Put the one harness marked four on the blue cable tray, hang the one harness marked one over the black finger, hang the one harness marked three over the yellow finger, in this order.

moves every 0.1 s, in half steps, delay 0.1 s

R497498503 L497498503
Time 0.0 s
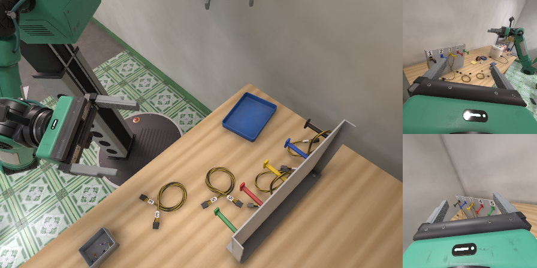C557 R462584299598507484483515403110e348647331 L510597412489507401401503511110e458631528

R500498503
R506494508500496497500 L498498501
R517490514501492492500
R529486522503488485500
R540482532504482480500
R549476539505480475500
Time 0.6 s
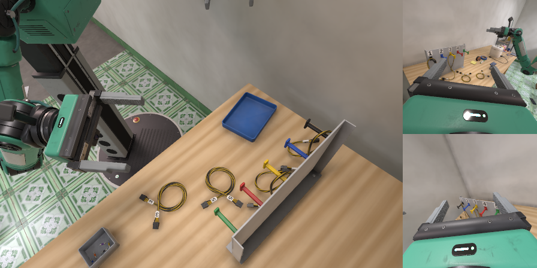C557 R467582303600499491491517402110e352649331 L510597412489507401401503511110e458631528

R556468544508478469500e543508495
R561464548511478467500e549506493
R563460546513478463500e556508495
R567458545519482460500e564508498
R572462541524486461500e570506496
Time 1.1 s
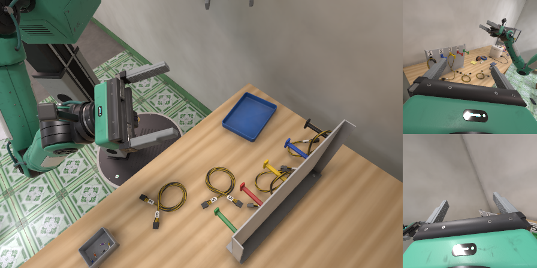C557 R483574314596473508515524404110e363650330 L510597412489507401401503511110e458631528

R578468536529492463500e574502497
R584480528534498469500e578498496
R590494526536502477500e581494497
R600514525538508489500e584492497
R609536526535512501500e584486497
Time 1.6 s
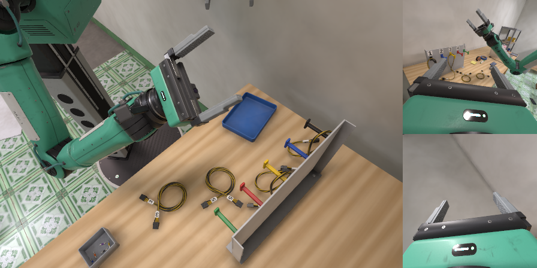C557 R509567323581441499531545417110e388650329 L510597412489507401401503511110e458631528

R614560535533516514500e584480494
R614582542530520527500e583476492
R610602549522520539500e581472494
R599618555515520548500e579468494
R583630558507522554500e576464493
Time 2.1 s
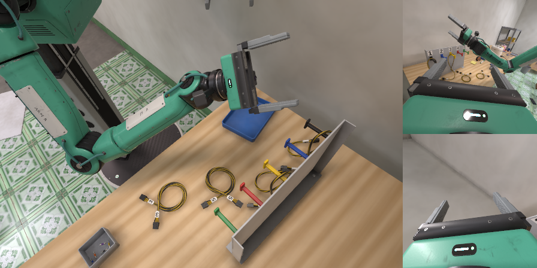C557 R540588333588463470505570429110e410644329 L510597412489507401401503511110e458631528

R565634555498520559500e571462494
R545632546491518563500e567462495
R524628537486518564500e563462497
R506616526482518562500e557462499
R495602515480516559500e551464498
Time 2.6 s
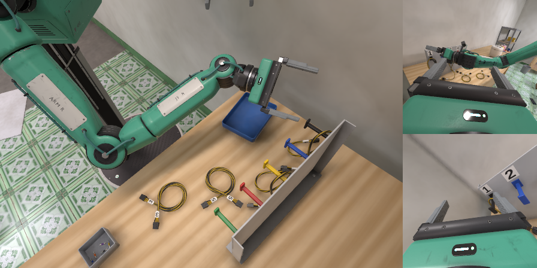C557 R554621345588507454459557429110e424637328 L510597412489507401401503511110e458631528

R484586506480514554500e544466499
R477572498481512548500e537470500
R476556494482510541500e533474501
R477542491484510534500e528478502
R478530490488508526500e521482503
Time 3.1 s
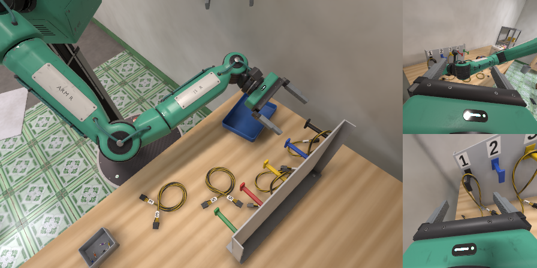C557 R551645346571535438431516430110e435628327 L510597412489507401401503511110e458631528

R485518492493506519500e517486504
R490508495496504511500e511492504
hold
hold
R498498501500500500500
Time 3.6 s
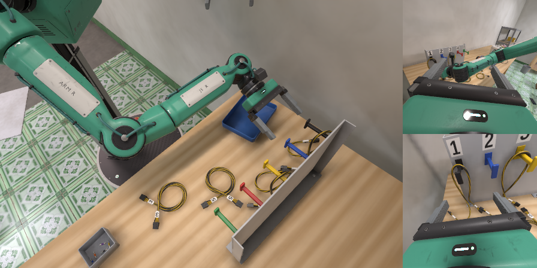C557 R548650344561541432426500433110e438625327 L510597412489507401401503511110e458631528

hold
hold
hold
R496496501
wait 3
R508504485500500500460
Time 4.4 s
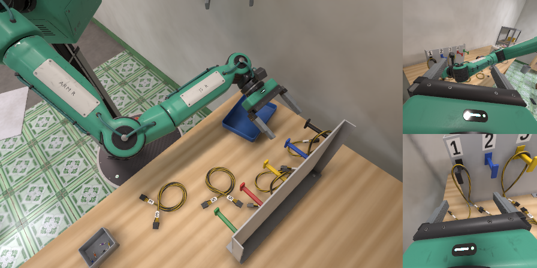C557 R547650345561541432426500433110e438625327 L510597412489507401401503511110e458631528

R522510468500500500460
R535516457500500500460
R538520452500500500460
R538516455500500500464
R536512459
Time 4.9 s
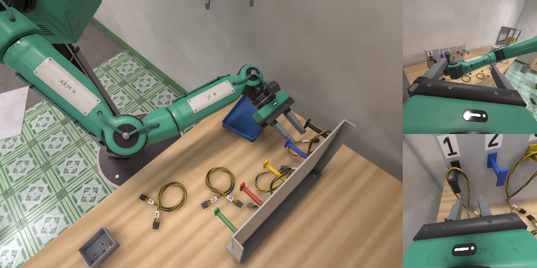C557 R557654333561541432426500433023e441623328 L510597412489507401401503511110e458631528

R528510465
R522506471
R514502483
hold
hold
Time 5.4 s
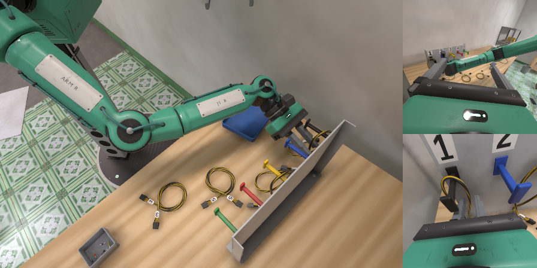C557 R563657327561541432426500433023e443621329 L510597412489507401401503511110e458631528

R496496501499498498477
hold
R497498500500500500500
hold
hold
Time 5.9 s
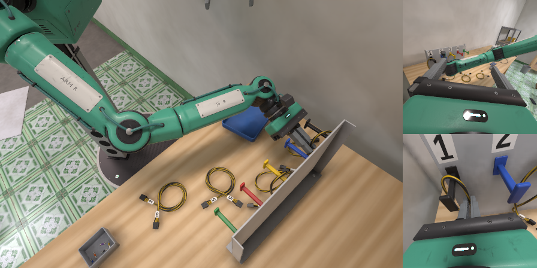C557 R562656327561541432426500433006e443621329 L510597412489507401401503511110e458631528

hold
hold
R484486493
R470470486
R472444492
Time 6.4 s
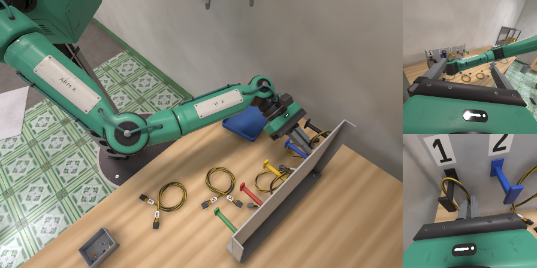C557 R560655326561541432426499433006e442621327 L511597413489507401401503511110e458631528

R481420503
R488414510500490503500
R489422515499480508500
R487438516500472513500
R487452519500468513500
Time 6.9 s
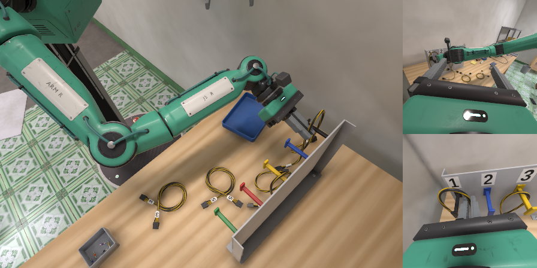C557 R556635328566543439434496425006e438616317 L510597413489507401401503511110e458631528

R487462519500466513500
R487466519500464516500
R486468520500464516500
R484466521499464514500
R483466523500464513500
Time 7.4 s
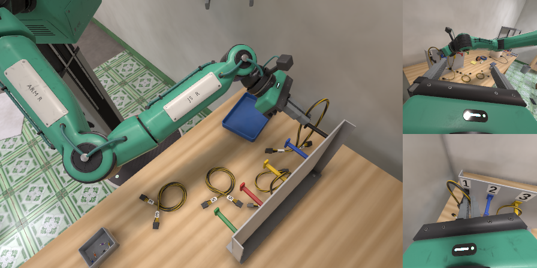C557 R552626333576553462462488408006e433608305 L510597412489507401401503511110e458631528

R483468523502464514500
R481466524500464516500
R478468527500464516500
R472466535500464516500
R464468544500468513500
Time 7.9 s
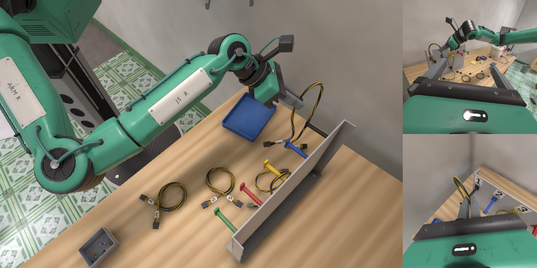C557 R546617341575565491501485401006e428597295 L510597412489507401401503511110e458631528

R456472556501476510500
R448480568501484507500
R444484574500492503500
R444488574
R443490572
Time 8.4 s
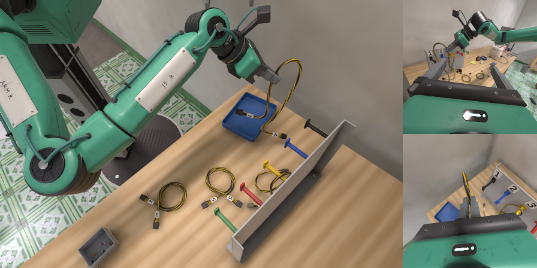C557 R533612358573569500514485402006e428596295 L510597412489507401401503511110e458631528

R442490573
R445490571
R445490571
R449492564
R460492552
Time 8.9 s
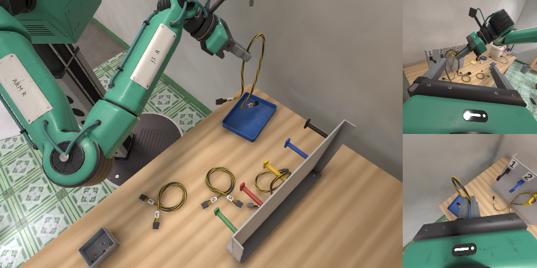C557 R519610376573569500514486402006e432598299 L510597412489507401401503511110e458631528

R478494529
hold
hold
hold
R497498500
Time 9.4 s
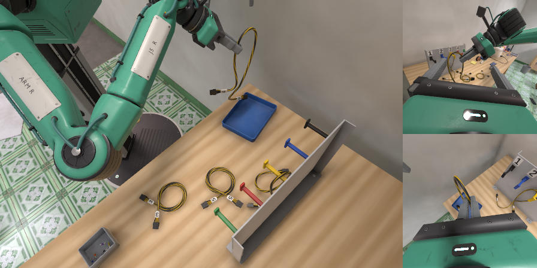C557 R516609381573569501514486402006e435599302 L510597412489507401401503511110e458631528

hold
hold
hold
hold
hold
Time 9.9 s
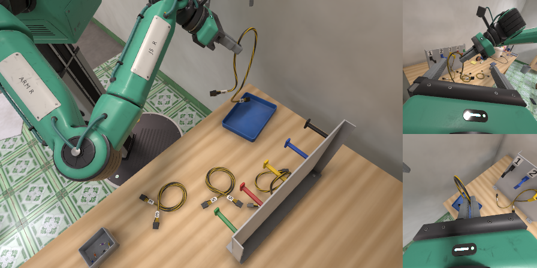C557 R516609381573569501514486402006e435599302 L510597412489507401401503511110e458631528

hold
hold
hold
hold
hold
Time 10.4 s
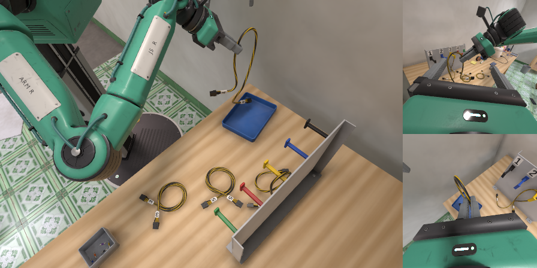C557 R516609381573569501514486402006e435599302 L510597412489507401401503511110e458631528

hold
hold
hold
hold
hold
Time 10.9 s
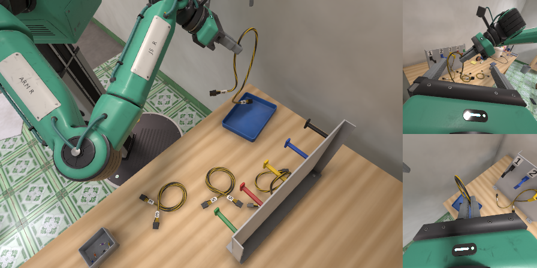C557 R516609381573569501514486402006e435599302 L510597412489507401401503511110e458631528

hold
hold
hold
hold
hold
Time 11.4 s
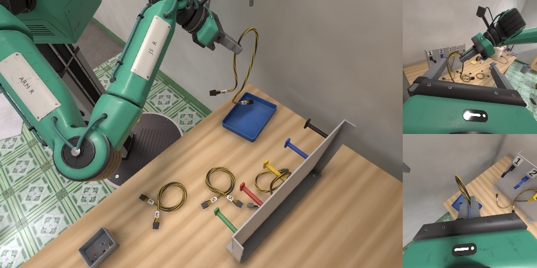C557 R516609381573569501514486402006e435599302 L510597412489507401401503511110e458631528

hold
hold
hold
hold
hold
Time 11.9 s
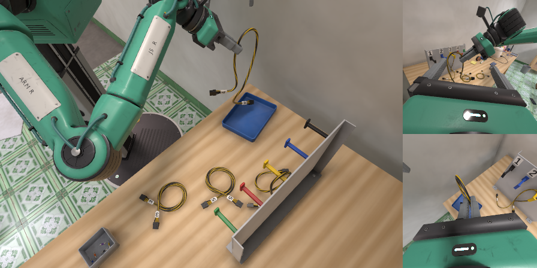C557 R516609381573569501514486402006e435599302 L510597412489507401401503511110e458631528

hold
hold
R501518502
R507540502498500501500
R510558502
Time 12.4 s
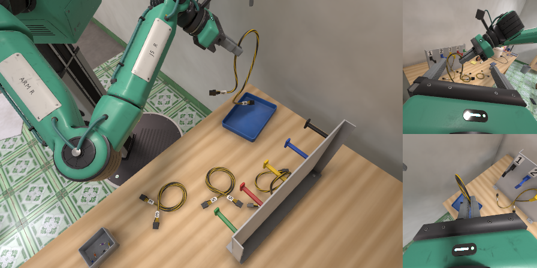C557 R517614381572569500514485402006e435601302 L510597412489507401401503511110e458631528

R511566501
R518570500
R526570499
R530570498499498498500
R534570497
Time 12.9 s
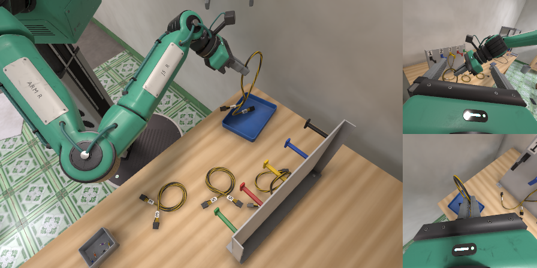C557 R523633381572569500515485402006e432608304 L510597412489507401401503511110e458631528

R537568497499498498500
R537568497499498498500
R534568500496496498500e502528524
R530568501492492496500
R518560503485484495500
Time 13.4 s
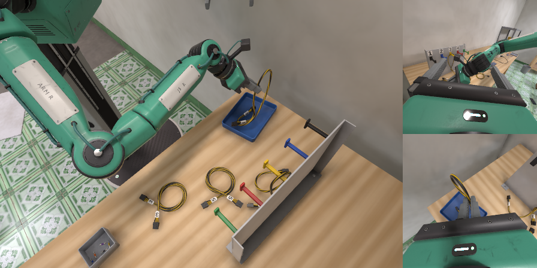C557 R534653380573568500518481404006e432615310 L510597412489507401401503511110e458631528

R506554508479476494500
R496544508476474494500
R491534508478474495500
R488528510476474497500
R488526510475474495500
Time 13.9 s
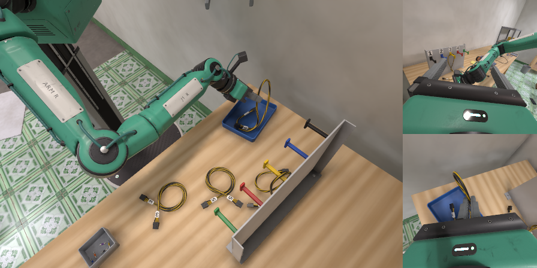C557 R534665382576565503539459417006e432615310 L510597412489507401401503511110e458631528

R488526510476474494500
R488524510476474494500
R485524513475474495500
R485524513476474497500
R485524516478472495500e514486501
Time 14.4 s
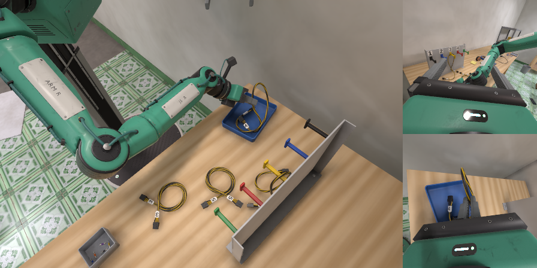C557 R530673386578562508554440441006e433614310 L510597412489507401401503511110e458631528

R485522516478474495500e523476502
R486520517475474495500e531470505
R484520519475474495500e533468508
R484520519478474495500e535468510
R484520519478474495500e534468513
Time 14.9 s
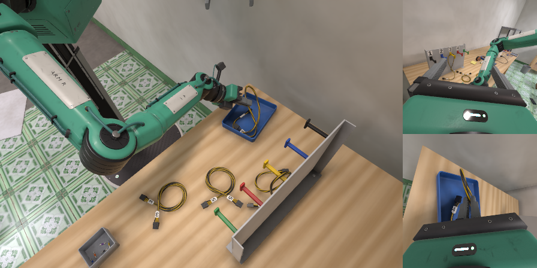C557 R527679390578561513562427471006e440606311 L510597412489507401401503511110e458631528

R485520516478474495500e534470516
R486516514479478497500e533470517
R491508508487488498500e522482513
R495502504
hold
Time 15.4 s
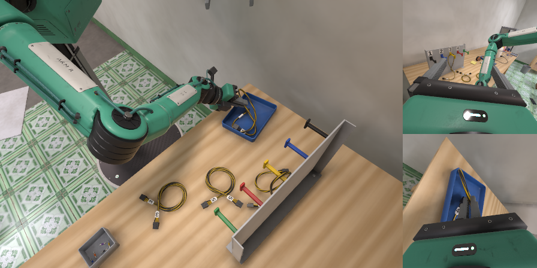C557 R524683393578561517562422491006e446601314 L510597413489507401401503511110e458631528

hold
R498496501500500500512
hold
hold
hold
R496496498
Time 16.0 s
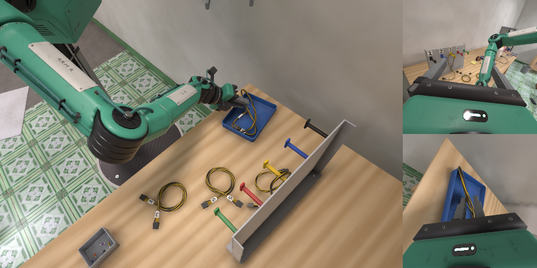C557 R524683394578561517562422491018e447601314 L510597412489507401401503511110e458631528

R480486496e505482493
R465472493e505466485
R448458489e494464471
R439450484502502499500
R447450469507510496500
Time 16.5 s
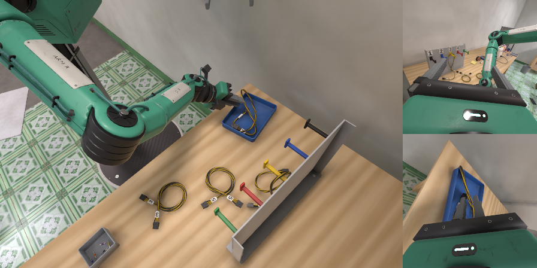C557 R516676391578561517562422491018e444594307 L510597413489507401401503511110e458632528

R464456455513518494500
R484470448516524491500
R501480446519526489500
R510484447519528489500
R511484448519528489503
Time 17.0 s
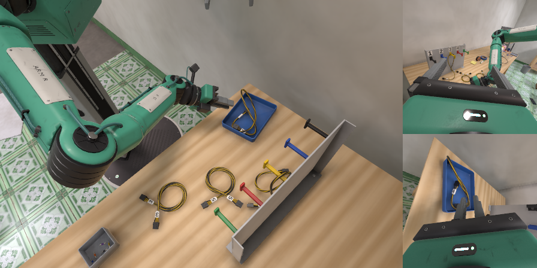C557 R510668380584554510554421471018e434594298 L510597412489507401401503511110e458631528

R510486450521528487500
R510486453521528487500
R508486451519530489500
R510488453519528489500
R508488451519528489500
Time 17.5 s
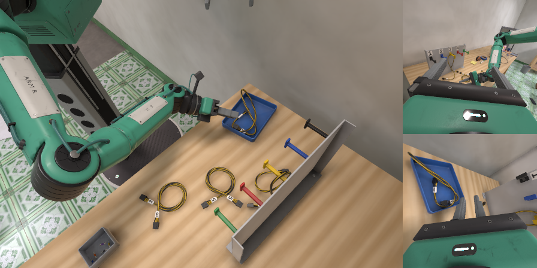C557 R513664364590543495532426441021e425599294 L510597412489507401401503511110e458631528

R507486452519530489500
R506488455521528490500
R506488455521528490500
R505488454519528489500
R505488454519528489500
